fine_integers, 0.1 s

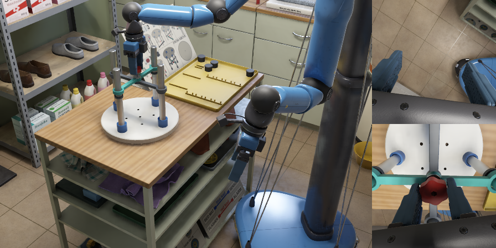R 664 -149 249, 0 0 -100, -43 -90 0, 40. L 379 450 230, 30 4 -95, -24 -96 -12, 94. Base. Camera 595 1431 1047, -6 -83 -56, -100 8 -1
66395,-14887,24867,-30621,6909,-33,3965,37930,44978,23046,-29990,4017,-4550,9400,0,0,0

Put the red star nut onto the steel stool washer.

66418,-14876,24184,-30554,6895,-23,83,37911,44977,23056,-29987,4016,-4555,9400,15,-2,-1
